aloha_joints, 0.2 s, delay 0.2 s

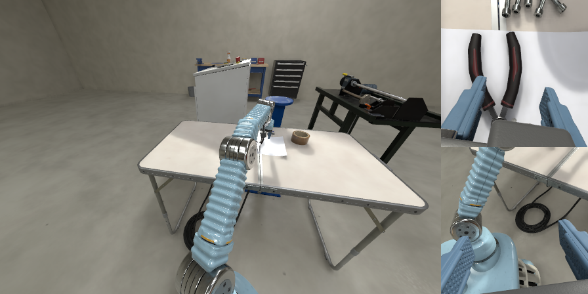R joints -46 -8 -21 97 33 82 114, 322 -39 967, -12 83 -55, 99 7 -11, 94. L joints 16 35 -14 44 -13 63 6, 649 570 763, 42 27 -87, 55 -84 0, 62. Torso joints 248. Camera 23 75 1172, 47 70 -55, 83 -56 0
[0.273, 0.616, -0.237, 0.764, -0.230, 1.091, 0.111, 0.66, -0.808, -0.138, -0.360, 1.686, 0.581, 1.430, 1.995, 1.00, 0.248]

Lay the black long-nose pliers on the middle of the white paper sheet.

[0.122, 0.318, -0.278, 1.119, -0.338, 1.067, 0.205, 1.00, -0.808, -0.137, -0.361, 1.686, 0.582, 1.430, 1.995, 1.00, 0.248]
